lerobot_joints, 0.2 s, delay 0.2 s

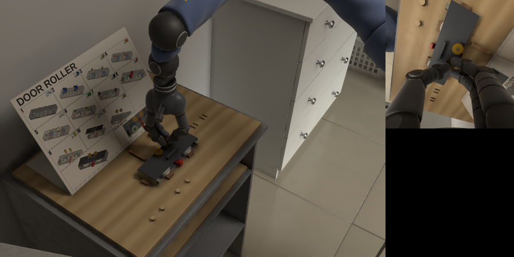R joints 25 110 -40 116 -70 11 160, 431 -736 81, 0 0 -100, 60 -80 0, 0, tips 0 -11 176, 15 12 178, -15 11 178. Torso joints 625. Base. Camera 956 56 1023, -44 -57 -69, -79 61 0
{"j1.pos": 24.6, "j2.pos": 110.4, "j3.pos": -39.6, "j4.pos": 116.1, "j5.pos": -69.7, "j6.pos": 10.6, "j7.pos": 160.2, "grip.pos": 0, "thumb_x.pos": 0.0, "thumb_y.pos": -11.0, "thumb_z.pos": 176.0, "index_x.pos": 15.2, "index_y.pos": 11.5, "index_z.pos": 177.5, "middle_x.pos": -15.2, "middle_y.pos": 11.2, "middle_z.pos": 177.7, "t1.pos": 624.5, "forward.pos": 0.0, "left.pos": 0.0, "turn_left.pos": 0.0}

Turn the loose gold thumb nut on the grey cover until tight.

{"j1.pos": 22.1, "j2.pos": 111.8, "j3.pos": -38.6, "j4.pos": 116.4, "j5.pos": -67.6, "j6.pos": 11.4, "j7.pos": 124.8, "grip.pos": 6, "thumb_x.pos": 0.0, "thumb_y.pos": -16.2, "thumb_z.pos": 176.4, "index_x.pos": 15.2, "index_y.pos": 14.8, "index_z.pos": 178.3, "middle_x.pos": -15.2, "middle_y.pos": 14.8, "middle_z.pos": 178.3, "t1.pos": 624.9, "forward.pos": 0.0, "left.pos": 0.0, "turn_left.pos": 0.0}
